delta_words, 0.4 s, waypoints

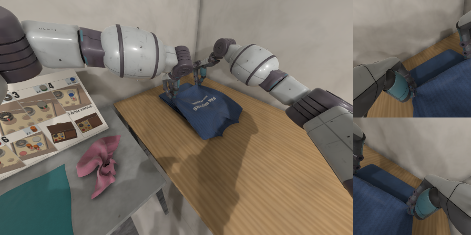R 143 378 734, -2 100 -2, -65 0 76, 0, tips 22 44 153, 32 61 155, 6 58 153. L -24 377 585, 8 100 6, 65 0 -76, 0, tips 21 -44 153, 30 -63 155, 6 -59 154. Base. Head -8 44. Camera 466, 0 69 72, 100 0 0

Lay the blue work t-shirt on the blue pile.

R left 7 down 14 away 7 tipaway 1 tipright 2t503531488i496480491m500493495 L left 6 down 13 away 8 tipnear 1 tipleft 2t504469488i498520491m501507495 B499500500 E500500
